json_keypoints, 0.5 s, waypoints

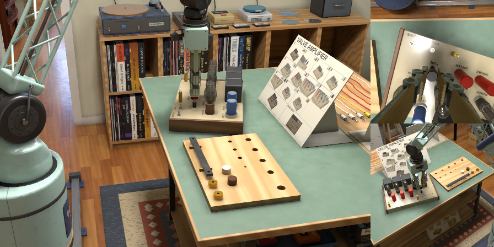R 622 322 126, 0 0 -100, 15 99 0, 23. Camera 233 -1270 809, 19 87 -45, 98 -22 0
{"arm": {"points": [622.4, 322.7, 246.0, 619.0, 301.1, 126.1, 625.7, 343.7, 126.0]}}

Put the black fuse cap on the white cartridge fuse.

{"arm": {"points": [622.8, 323.1, 223.3, 621.3, 312.9, 103.3, 624.4, 332.7, 103.3]}}
